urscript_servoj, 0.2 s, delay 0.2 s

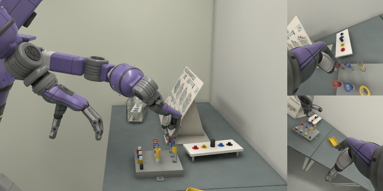R joints 36 147 -29 143 70 -12 69, 362 -323 240, 0 0 -100, 100 0 0, 96, tips 15 -12 123, 21 106 124, 4 106 125, -13 107 122. L joints 107 1 -91 56 44 -82 90, 659 -10 93, 0 0 -100, -87 -50 0, 5, tips 15 -32 124, 16 -61 126, 7 -43 74, -10 -40 66. Torso joints 418. Base. Camera 498 -1072 537, 5 96 -26, 100 -6 -2
servoj([0.6359, 2.5658, -0.5094, 2.5030, 1.2184, -0.2082, 1.2024]) # right
rq_move(0) # right
set_thumb([0.015, -0.012, 0.123]) # right
set_index([0.021, 0.106, 0.124]) # right
set_middle([0.004, 0.106, 0.125]) # right
set_ring([-0.013, 0.107, 0.122]) # right
servoj([1.8628, 0.0198, -1.5824, 0.9780, 0.7766, -1.4300, 1.5769]) # left
rq_move(241) # left
set_thumb([0.015, -0.032, 0.124]) # left
set_index([0.016, -0.061, 0.126]) # left
set_middle([0.007, -0.043, 0.074]) # left
set_ring([-0.010, -0.040, 0.066]) # left
set_torso([0.418])
set_base([0.000, 0.000, 0.0000])

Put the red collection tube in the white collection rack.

servoj([1.8727, 0.0239, -1.5745, 0.9884, 0.7809, -1.4432, 1.5726]) # left
rq_move(255) # left
set_thumb([0.016, -0.042, 0.122]) # left
set_index([0.017, -0.050, 0.122]) # left
set_middle([0.007, -0.043, 0.071]) # left
set_ring([-0.010, -0.040, 0.062]) # left
